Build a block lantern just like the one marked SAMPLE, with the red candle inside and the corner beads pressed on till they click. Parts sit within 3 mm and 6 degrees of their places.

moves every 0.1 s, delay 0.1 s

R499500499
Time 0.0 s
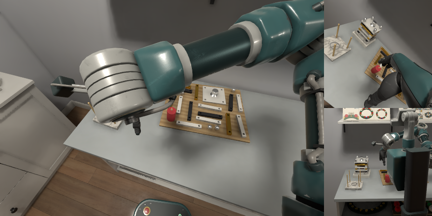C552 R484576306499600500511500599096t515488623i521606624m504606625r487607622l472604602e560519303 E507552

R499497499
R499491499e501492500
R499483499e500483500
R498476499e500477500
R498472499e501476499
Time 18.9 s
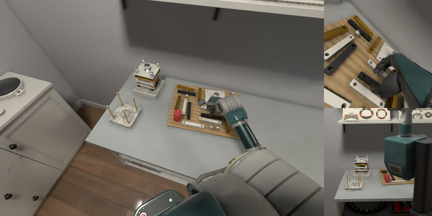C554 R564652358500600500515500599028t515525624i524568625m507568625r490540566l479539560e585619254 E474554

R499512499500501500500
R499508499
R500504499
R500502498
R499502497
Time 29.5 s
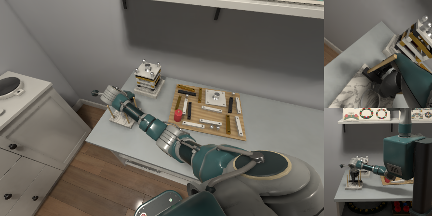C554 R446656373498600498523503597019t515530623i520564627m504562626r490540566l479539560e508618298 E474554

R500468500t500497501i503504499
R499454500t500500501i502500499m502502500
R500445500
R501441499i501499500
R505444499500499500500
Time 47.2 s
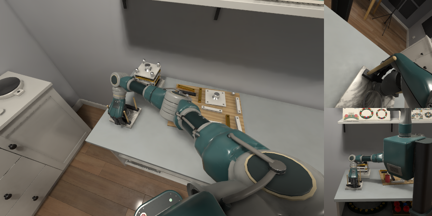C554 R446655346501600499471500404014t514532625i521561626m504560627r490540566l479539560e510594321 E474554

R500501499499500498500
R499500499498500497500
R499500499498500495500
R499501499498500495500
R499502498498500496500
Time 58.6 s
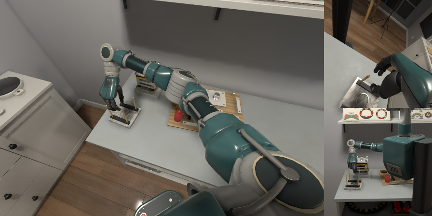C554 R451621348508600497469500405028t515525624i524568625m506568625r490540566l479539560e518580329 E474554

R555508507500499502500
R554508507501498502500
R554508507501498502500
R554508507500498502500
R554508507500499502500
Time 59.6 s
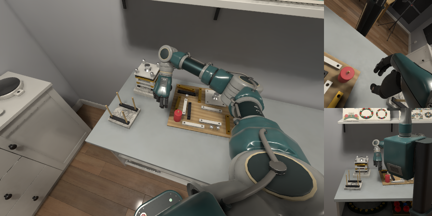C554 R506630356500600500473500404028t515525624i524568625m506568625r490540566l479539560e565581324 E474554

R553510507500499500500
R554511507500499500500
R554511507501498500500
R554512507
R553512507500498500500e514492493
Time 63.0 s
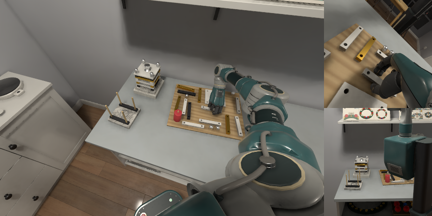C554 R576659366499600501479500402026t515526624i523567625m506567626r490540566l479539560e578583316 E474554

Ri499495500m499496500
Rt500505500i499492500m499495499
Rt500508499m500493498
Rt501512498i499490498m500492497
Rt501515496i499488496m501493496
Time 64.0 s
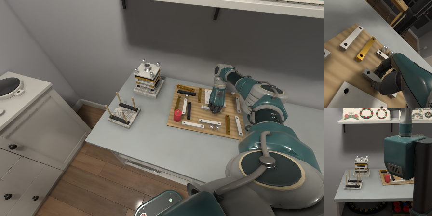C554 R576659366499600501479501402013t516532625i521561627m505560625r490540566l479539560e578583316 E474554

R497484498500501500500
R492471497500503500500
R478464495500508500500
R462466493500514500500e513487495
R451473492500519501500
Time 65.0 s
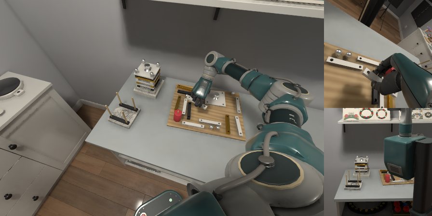C554 R546638362499600501444500417013t516533625i521562627m505560625r490540566l479539560e587576311 E474554

R446484493500521501500e499499501
R446485493500521501500e498499502
R446485493501521501500e497499503
R445485492501521501500e494503504
R445485492500521501500e491504506
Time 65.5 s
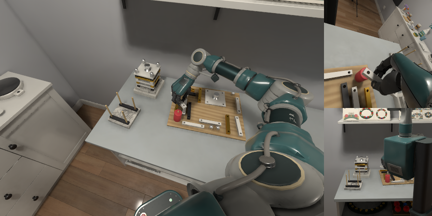C554 R519630358499600500418500443013t516533625i521562627m505560625r490540566l479539560e587576312 E474554

R445486492500521501500
R446486492501520501500
R446487492501520501500
R446487492500521501500
R446487492500521501500
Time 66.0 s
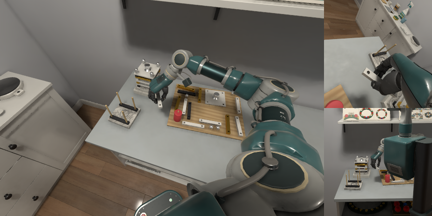C554 R492623355499600501403500476013t516533625i521562627m505560625r490540566l479539560e580579316 E474554

R447487491501520501500
R447487491501520500500
R447487491500520500500
R449489491500519501500e463503514
R460497493501516501500
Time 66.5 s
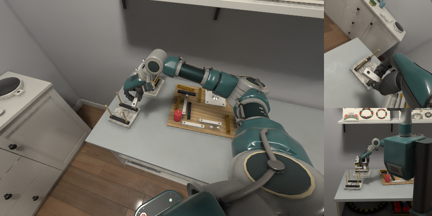C554 R465617351500600500401500512013t516533625i521562627m505560625r490540566l479539560e565582324 E474554

R473505495501511501500
R487507497
R496503498500502500500
hold
hold
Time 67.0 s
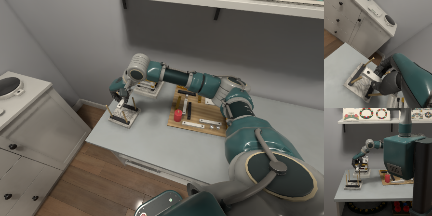C554 R453618350499600501404499529013t516533625i521562627m505560625r490540566l479539560e556584326 E474554

R499505498499500500500
R500511499497500500500
R501515499496500500500
R501515499497500501500
R500514499
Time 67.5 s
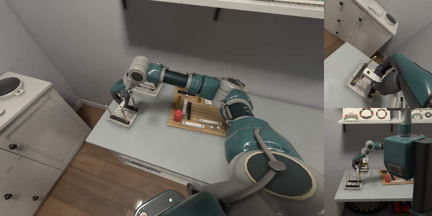C554 R453622350499600497404500529013t516533625i521562627m505560625r490540566l479539560e556586326 E474554

R500511499
R499508498
R499507498
R499506499
R500505499t498502499m498498501
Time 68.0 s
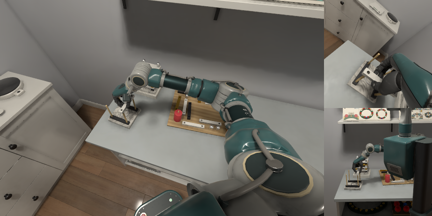C554 R453628350498600496404499529013t516533625i521562627m505560625r490540566l479539560e556588324 E474554

R500505498499500499500t498503499m497497501
Rt498505499m497494501
Rt499508498m499493500
Rt499512498i500496499m501493499
R500499498501500500500t500515496m503494496
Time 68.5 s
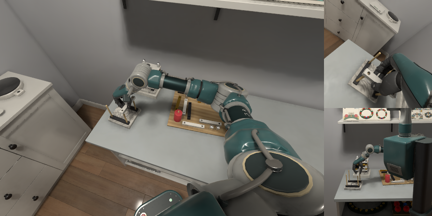C554 R453629350499600495404500529014t514530625i521560626m501558627r490540566l479539560e556589324 E474554

R500500498502500500500
R499501497504500499500
R498504497505500498500t498503499m501499498
R498507497505500498500t499505498m500497497
R499516497t499507497m500497496
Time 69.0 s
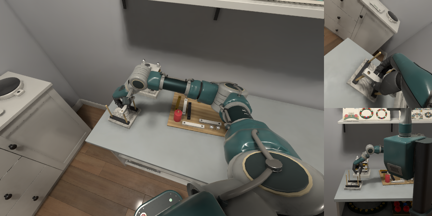C554 R453630350500600500404500529014t514532625i521561627m504560626r490540566l479539560e555589324 E474554

R500524498502500500500t500510496i500496499m500495496
R500530498t501513496m500494497
R500532499t501516496m500494500
R499530499t501508498m500500502
R499528498t499497503m500503503
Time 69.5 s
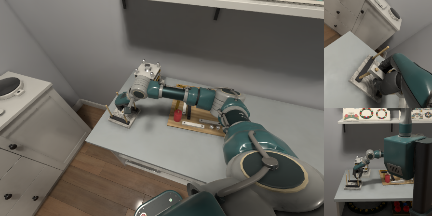C554 R453642350501600503404500529000t514542621i521557626m504554622r490540566l479539560e555594322 E474554

R499499499500500500500t498490504m500504502
Rt498484505
R499485501t498487502
Rt499498499
Rt500505498i500499499
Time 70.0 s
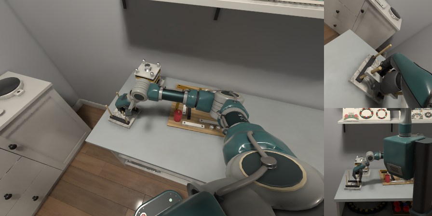C554 R452644350500600504404499529016t513527627i521558626m504558625r490540566l479539560e555595321 E474554

Rt503509498i501499499m501500500
Rt502502499i502507500m502506500
Rt502495499i503513500m502511500
Rt502493498i503514499m502511499
Rt501494499i501506500m501506500
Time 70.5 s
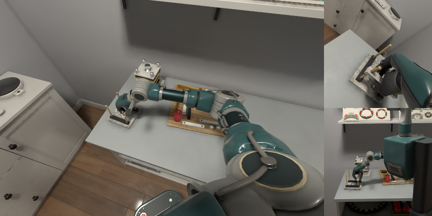C554 R453643350500600504404499529020t514529625i523564626m506563626r490540566l479539560e555595321 E474554

Rt500498500
hold
Ri499498500
hold
R500493498
R500483499
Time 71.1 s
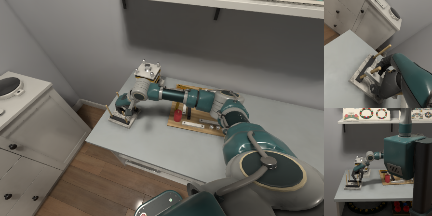C554 R453643350500600504404499529031t515524624i524569625m507569625r490540566l479539560e555595321 E474554

R499476499
R499475499
R499474499
R499474499
R501475499499502500500
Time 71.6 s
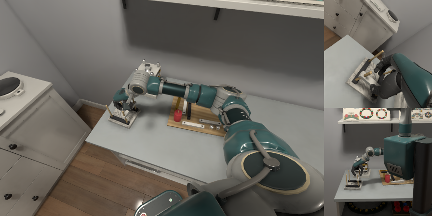C554 R453633350500600504404499529031t515524624i523569625m507569625r490540566l479539560e555591323 E474554

R503477499497503500500
R503484499497503500500
R501492498
hold
hold
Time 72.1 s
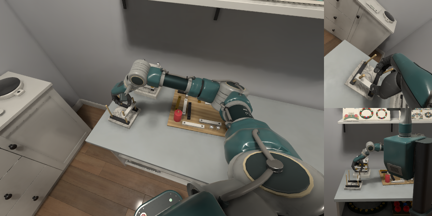C554 R454623350500600501405499532031t515524624i523569625m507569625r490540566l479539560e556588325 E474554

R499500499
hold
R499502499
R500510498
R500517498
R500521499499500499500
R500521499
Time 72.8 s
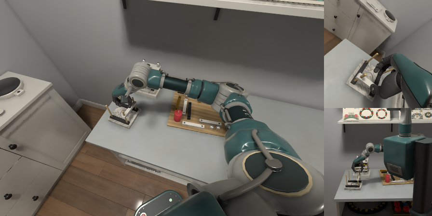C554 R454627350500600501405500532031t515524624i523569625m507569625r490540566l479539560e556589324 E474554

R500522499
R500520499e501505497
R500518499
R500514498
R500508498
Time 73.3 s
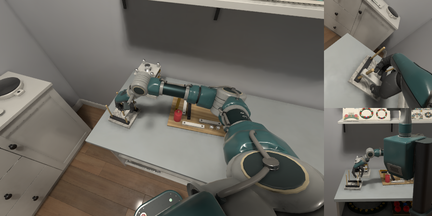C554 R454638350500600499405501532031t515524624i523569625m507569625r490540566l479539560e556592322 E474554

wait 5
R500500499
hold
hold
hold
Rt501510500i498493500m497490500
Rm497491500
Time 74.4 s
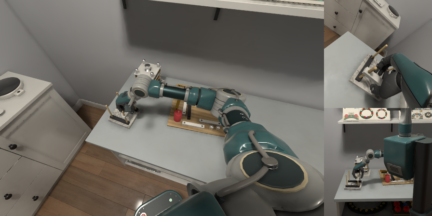C554 R454640350500600499405500532030t515524624i523569625m506569626r490540566l479539560e556593322 E474554

Ri498493500m498490499
Ri499492500m500493499
Rt500502500m501490498
Rt500504499i499492499m501489497
R501500499500500500500t500506499i499489498m501487496
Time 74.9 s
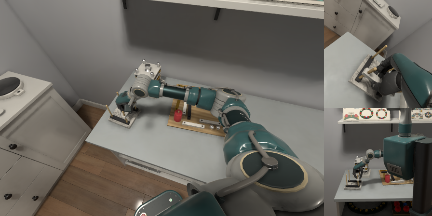C554 R454640350500600500405500532015t516531625i521562627m504560627r490540566l479539560e556593322 E474554

Rt500509499m501487494
Rt500511497m500487493
Rt500514496m500490494
hold
hold
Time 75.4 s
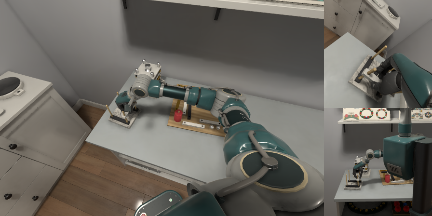C554 R454640350500600500405500532013t516531625i521560627m504559626r490540566l479539560e556593322 E474554

R502501498502500499500
R501502498503500498500
R501503497504500497500
R501505497504500496500
R500511497504500497500t498504499m500499499
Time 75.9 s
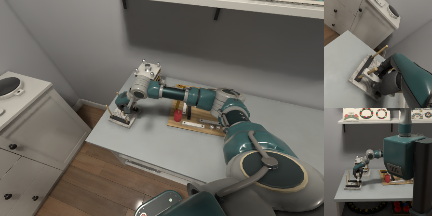C554 R454640350502600504405500532013t516532625i521560627m504559626r490540566l479539560e556593322 E474554

R501518497t498506498m500499498
R501523497501500499500t499508497
R501524498501500499500t499511496m500496497
R501522498t500513495m501494497
R501517497t500515495m501493497
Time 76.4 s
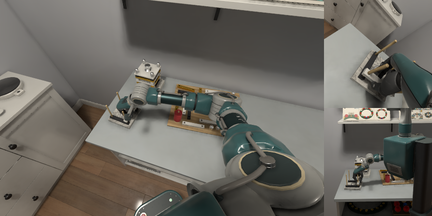C554 R453650350504600507405502532014t515532624i521560627m504560625r490540566l479539560e554597320 E474554

R501510498
R501504498
hold
hold
Rt499501500i500495499m500499500
Rt500501500i500501500m500500501
